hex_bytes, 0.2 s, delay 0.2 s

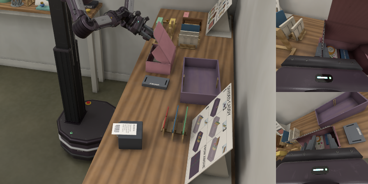R 74 886 1769, 80 60 -7, -31 30 -90, 40. L 155 999 1920, 90 40 -16, -15 -6 -99, 2. Base. Camera 1984, 0 60 80, 100 0 0

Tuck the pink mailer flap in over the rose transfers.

8AE6997F9865743AC9A26800800800800800800FFF800800800
